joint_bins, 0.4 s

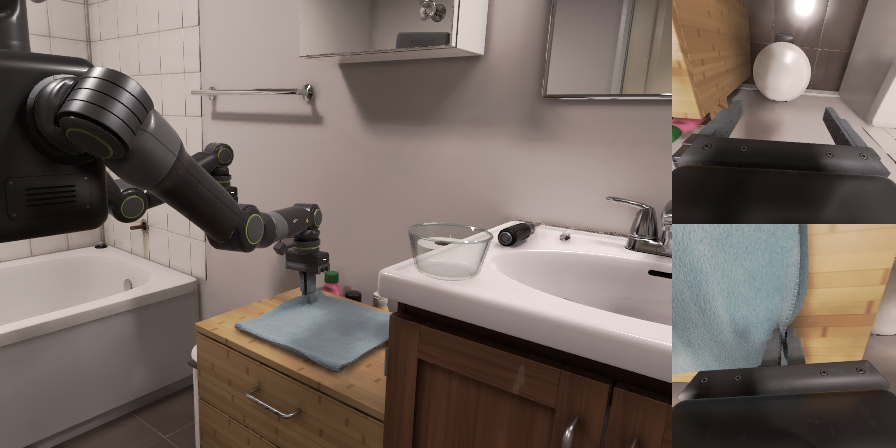R joints 52 -5 39 -2 -89 13, 650 -111 25, 0 -7 -100, -3 100 -7, 7. L joints 49 11 68 14 -116 8, 641 236 156, 0 0 -100, 0 100 0, 110. Torso joints 568. Camera -243 -932 479, 75 62 -21, 64 -77 3

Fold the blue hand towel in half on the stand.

116 146 167 179 110 122 17 128 128 128 128 128 128 255 128
